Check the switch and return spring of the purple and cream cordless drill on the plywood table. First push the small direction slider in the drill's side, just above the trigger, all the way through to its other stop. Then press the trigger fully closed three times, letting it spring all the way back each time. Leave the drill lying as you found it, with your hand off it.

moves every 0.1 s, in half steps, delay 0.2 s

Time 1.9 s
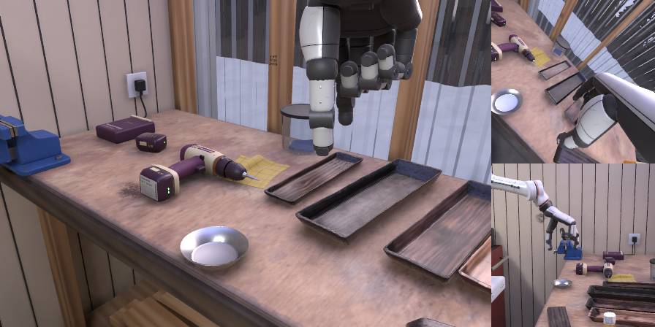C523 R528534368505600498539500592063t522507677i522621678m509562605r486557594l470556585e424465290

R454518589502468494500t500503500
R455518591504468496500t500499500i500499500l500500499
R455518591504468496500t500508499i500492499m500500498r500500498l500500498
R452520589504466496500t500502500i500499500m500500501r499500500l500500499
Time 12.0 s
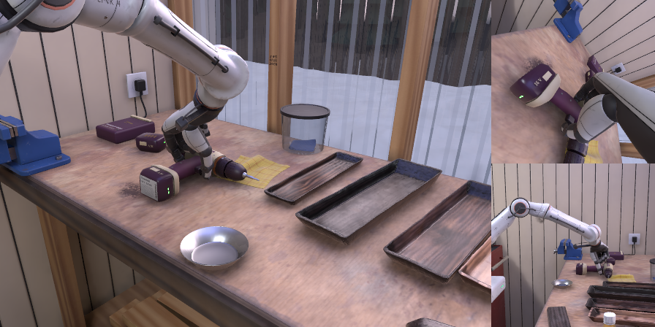C523 R470593468515596524422497562032t522529677i522603678m509561597r487557587l470557578e448494348

Rt499492500i499510500m500500506r499501504l501498504
Ri499505500m500500506r499500503
Rt500498500r499500503l500500503
Rt500501500i500499500m500501502r500500503l500500502
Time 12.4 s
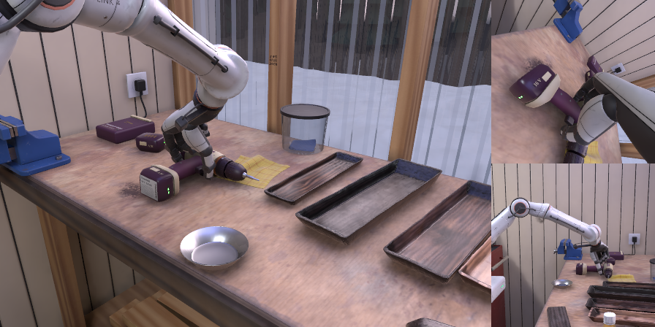C523 R470592468515596524422497562044t521521676i521613678m509561602r486557590l470555581e448494348

Rt500505500i500498500l500501502
Rt500510500i500492500
Rt500512500i500488500l500500501
Rt500511500i500488500
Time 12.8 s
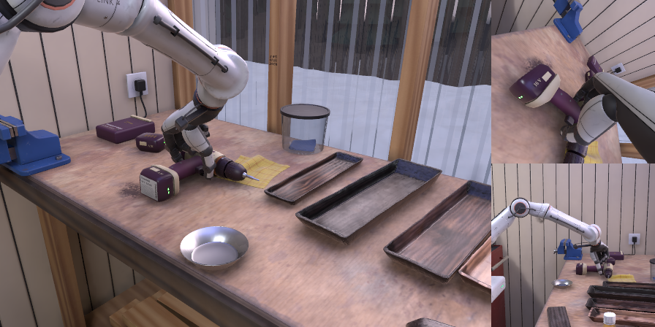C523 R470593468515596524422497562042t521523676i521611678m509562605r486557594l470555584e448494348

Rt500497500i500488500
Rt500504499i501495499
Rt501517496i502485496m500500497r500501496l501501497
Rt502532493i503476493m500500495r500500496l501501496
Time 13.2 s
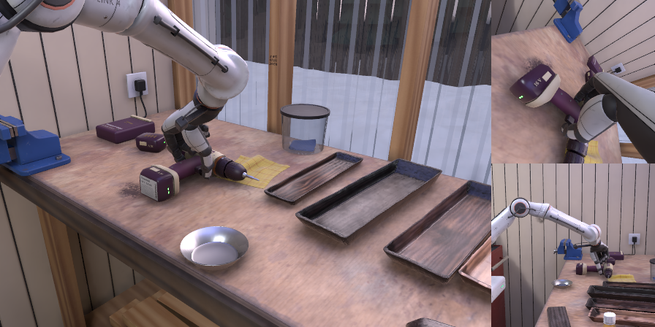C523 R470592468515596524422497562034t521526677i521601679m509562605r486557594l469555585e448494348

Rt503531492i504472492r500500496
Rt502528493i504471492m500500495r500500496l501501496
Ri504470492m500500496r500500496
Rm500500496r500501496l501501497
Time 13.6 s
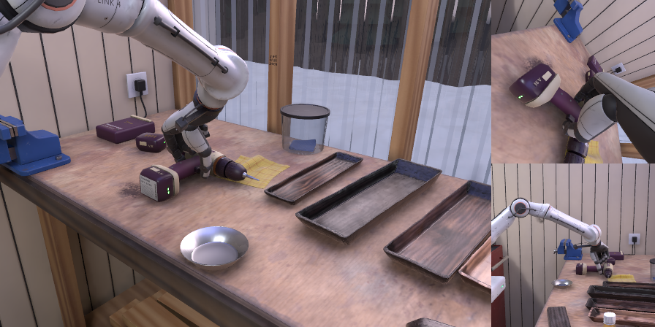C523 R470593468515596524422497562025t522534675i522599677m509562600r486557589l470556581e448494348

Rt502521495i503478494l500500498
Rt501507499i501493499m500500501r500500501l500500501
Rt500499500i500501500m500500502
Ri500501500m500500502
